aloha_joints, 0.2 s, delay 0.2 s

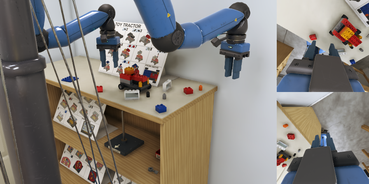R joints 15 19 85 0 -104 0, 534 -338 131, 0 0 -100, -26 -97 0, 24. L joints -9 -8 117 0 -109 35, 376 165 125, -1 0 -100, 43 -90 0, 47. Torso joints 781. Base. Camera -445 -737 458, 69 62 -36, 66 -75 -3
[-0.165, -0.134, 2.035, 0.003, -1.906, 0.611, 0.50, 0.263, 0.331, 1.485, 0.000, -1.817, -0.002, 0.26, 0.781, 0.000, 0.000, 0.000]

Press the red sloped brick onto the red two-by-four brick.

[-0.038, -0.264, 1.946, -0.001, -1.686, 0.848, 0.50, 0.263, 0.333, 1.480, 0.000, -1.815, -0.002, 0.26, 0.781, 0.000, 0.000, 0.000]
